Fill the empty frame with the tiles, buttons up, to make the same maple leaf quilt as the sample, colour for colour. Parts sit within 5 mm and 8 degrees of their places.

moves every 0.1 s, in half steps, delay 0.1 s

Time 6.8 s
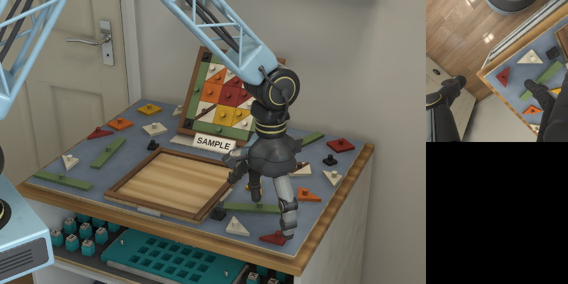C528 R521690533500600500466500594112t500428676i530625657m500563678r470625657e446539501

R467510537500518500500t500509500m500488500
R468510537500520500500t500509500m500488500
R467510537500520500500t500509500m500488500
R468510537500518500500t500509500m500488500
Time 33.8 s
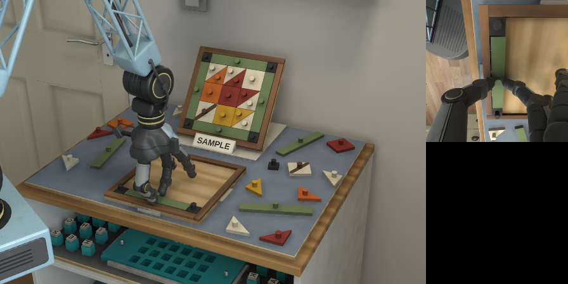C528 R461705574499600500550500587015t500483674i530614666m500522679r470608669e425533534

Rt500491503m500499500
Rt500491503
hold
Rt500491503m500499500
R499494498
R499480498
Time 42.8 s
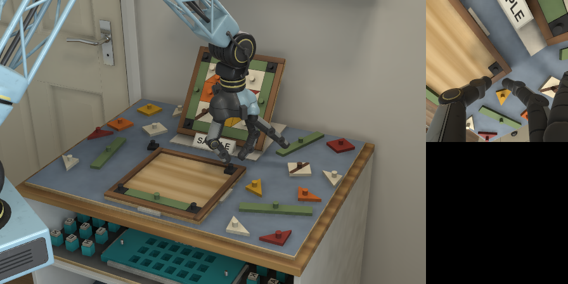C528 R509698602500600500590500543019t500477676i530623658m500520678r470625657e443548550

R549500411500448500500
R552500408500446500500
R554502407500444500500
R554502407498446501500
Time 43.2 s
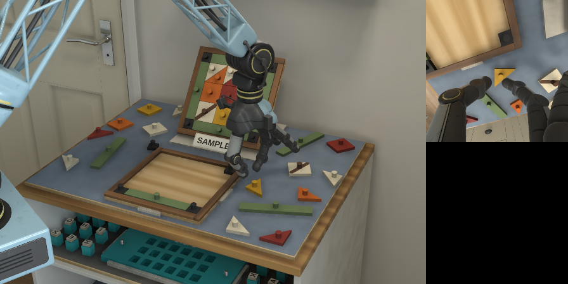C528 R519698584500600500568500573019t500477676i530623659m500520678r470625657e451547537

R547506417498452501500
R539508431500460500500
R527504453499472498500i500503497
R517502470499482498500
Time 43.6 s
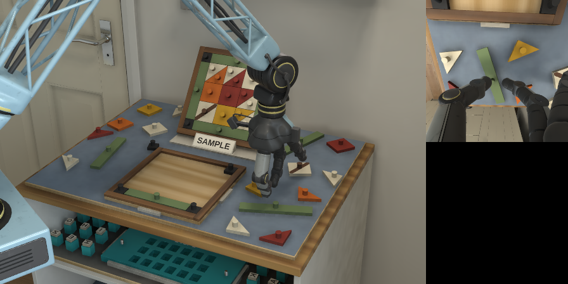C528 R527699570499600500544500590019t500477676i530623659m500520678r470625657e456549529

R508502488
hold
R501500497500500500500
R500498500
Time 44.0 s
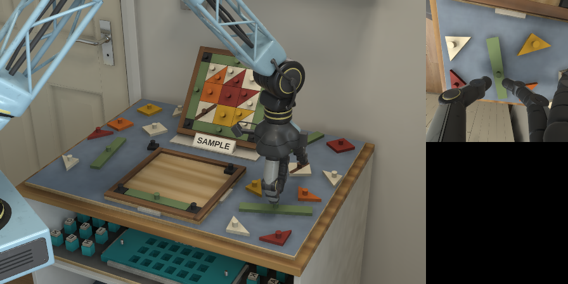C528 R530699566500600500536500593019t500477676i530622659m500520678r470625657e457549526

hold
hold
hold
R499518507
R499534512t500502500i500502498m500499500
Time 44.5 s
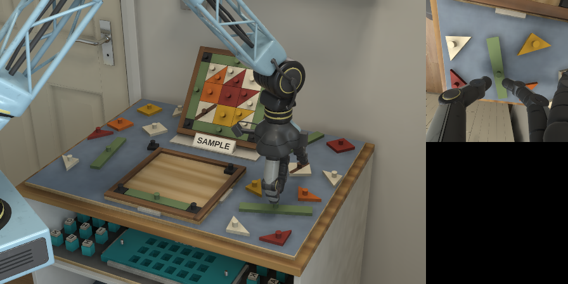C528 R530699566500600500536500593019t500477676i530622659m500520678r470625657e457549526

R500542509t500506500m500496500
R499532503
R500518500t500506500m500496500
R501508502t500506500m500496500
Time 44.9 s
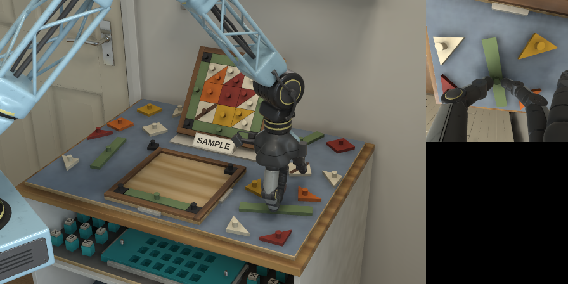C528 R530707567500600500536500593011t500482676i530621660m500517678r470625657e461553528

R500504500t500502499m500499499
Rt500504498i500501499m500495498r500496503
Ri500498502r500494505
R498502501i500496503r500493506
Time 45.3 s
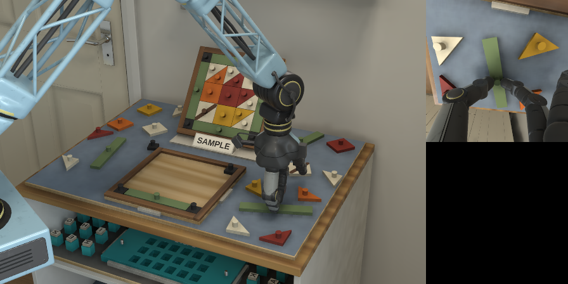C528 R530707567500600500536500593010t500483676i530621661m500516677r470623659e461553528

R498490501i500496503m500496499r500492506
R498478501r500492506
R496462502500498500500i500495503r500493505
R493456503500494500500i500495503r500494504
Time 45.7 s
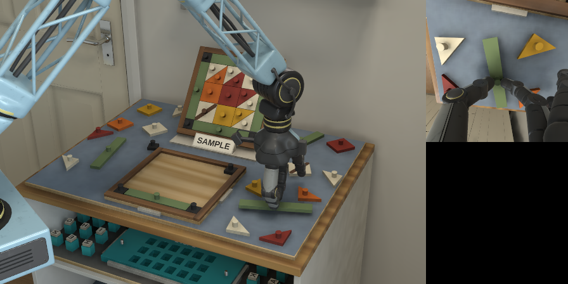C528 R529703567500600500535500593010t500483676i530615665m500517678r470613666e459551527

R484454509500482500500i500495504r500495503
R470460516498468501500i500495503
R450474525498452501500
R434492533498436501500i500499501
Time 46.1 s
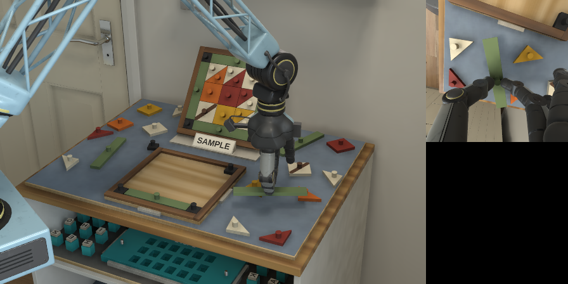C528 R523695571500600500515500599010t500483676i530609669m500517678r470608669e453546525

R425500539500426500500i500499500
R420502541500422500500
R418502542500420500500i500499500
R420504541500422500500
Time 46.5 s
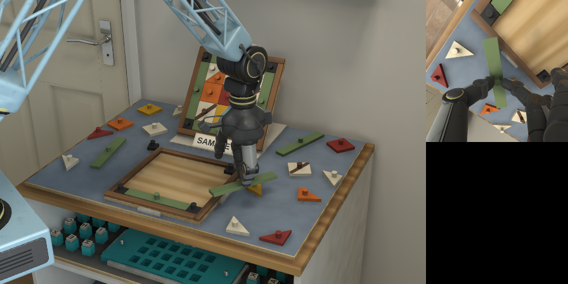C528 R509695578500600500468500595010t500483676i530607669m500517678r470608669e449543524

R431508536500432500500
R442508531499442503500
R457508522499458503500
R474506514501474502500
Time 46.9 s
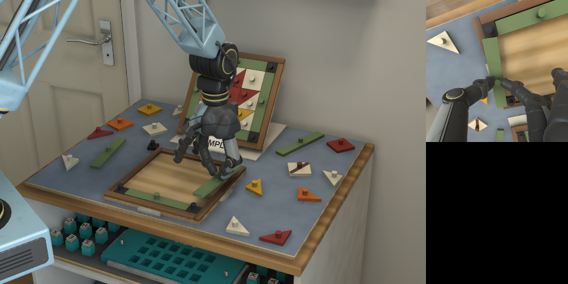C528 R496697585500600500428500569010t500483676i530609669m500517678r470608669e447542524

R487502506500488500500
hold
R500500500
R500500500
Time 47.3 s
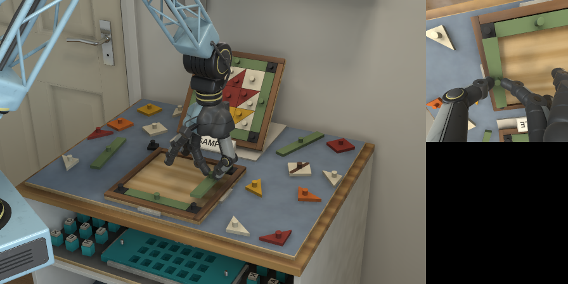C528 R493697586500600499423501563010t500483676i530609669m500517678r470608669e447542524

R500502500503500501500
R499514503505498497500
R500528504511498495500
R499530503511498495500
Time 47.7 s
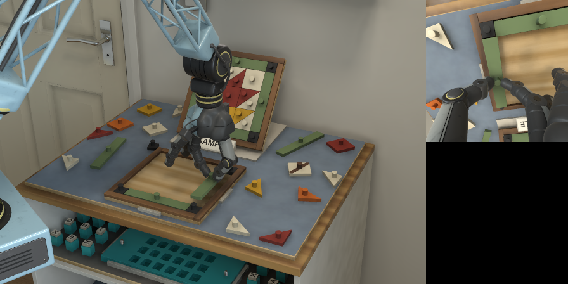C528 R493699586501600502422500563010t500483676i530609669m500517678r470608669e448542524

R500522500507500497500
R497512495
R497504493
R497502495496500502500
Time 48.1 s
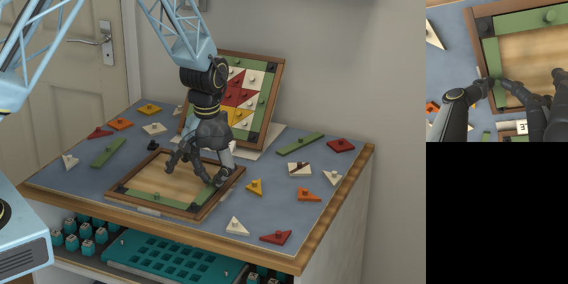C528 R493703586503600506422498563010t500483676i530609669m500517678r470608669e449543523

R500504500493500503500
R506506504493500503500
R509502500493500503500
R505502497
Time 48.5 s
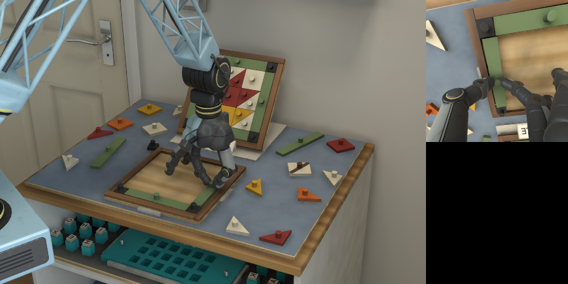C528 R494704586501600502422499563010t500483676i530609669m500517678r470608669e450544525

R503506501
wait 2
Rt500502499i500499501m500496499
Rt500501500i500499500m500499500
Rt500499500i500499500m500501500
Ri500501500
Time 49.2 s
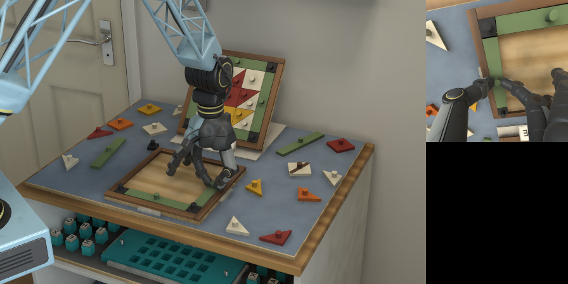C528 R494704586500600501422500563010t500483676i530607669m500517678r470608669e452545526

Rt500498500m500501500
R500500500i500501500m500502500
R500488500t500496500i500499500m500504500
R498476501t500496500
R496466502t500496500i500504497m500502500r500505497
